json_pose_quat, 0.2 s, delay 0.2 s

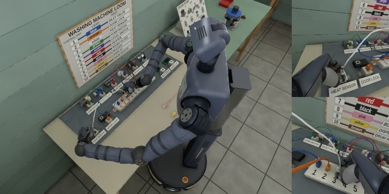R 467 -147 62, 21 31 -93, 85 -53 2, 4, tips 16 33 124, 16 59 126, 7 45 62, -10 43 56, -22 42 51. L 605 162 59, -32 -57 -76, -88 47 2, 4, tips 16 -33 124, 15 -60 126, 7 -45 63, -10 -43 56, -22 -42 51. Base. Camera 218 651 1194, 8 -58 -81, -99 -17 3
{"right": {"position": [0.467, -0.147, 0.062], "rotation": [0.085, -0.858, -0.477, -0.170], "gripper": 0.004, "thumb": [0.016, 0.033, 0.124], "index": [0.016, 0.059, 0.126], "middle": [0.007, 0.045, 0.062], "ring": [-0.010, 0.043, 0.056], "little": [-0.022, 0.042, 0.051]}, "left": {"position": [0.605, 0.162, 0.059], "rotation": [0.303, 0.484, -0.803, 0.170], "gripper": 0.004, "thumb": [0.016, -0.033, 0.124], "index": [0.015, -0.060, 0.126], "middle": [0.007, -0.045, 0.063], "ring": [-0.010, -0.043, 0.056], "little": [-0.022, -0.042, 0.051]}, "base": [0.000, 0.000, 0.000]}

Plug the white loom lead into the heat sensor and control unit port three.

{"right": {"position": [0.466, -0.149, 0.055], "rotation": [0.080, -0.856, -0.489, -0.150], "gripper": 0.000, "thumb": [0.018, 0.062, 0.112], "index": [0.022, 0.030, 0.112], "ring": [-0.011, 0.044, 0.056], "little": [-0.021, 0.041, 0.051]}, "left": {"position": [0.601, 0.162, 0.049], "rotation": [0.304, 0.485, -0.803, 0.165], "gripper": 0.000, "thumb": [0.019, -0.063, 0.112], "index": [0.022, -0.029, 0.112], "ring": [-0.010, -0.044, 0.055], "little": [-0.021, -0.041, 0.051]}}
